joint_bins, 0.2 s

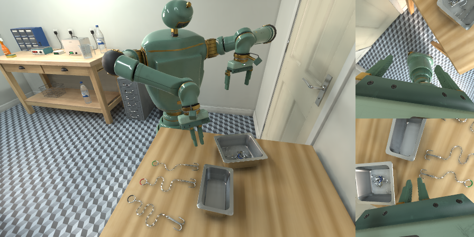R joints 119 25 -119 91 104 -67 95, 620 -126 120, 38 4 -92, -13 -99 -9, 15. L joints 124 47 -96 118 145 -112 107, 434 189 227, 0 0 -100, 0 -100 0, 110. Torso joints 252. Camera 1069 -379 585, -77 29 -56, 39 92 -5

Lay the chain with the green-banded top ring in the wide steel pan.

134 156 122 155 113 128 126 36 128 128 128 128 128 128 128 255 128
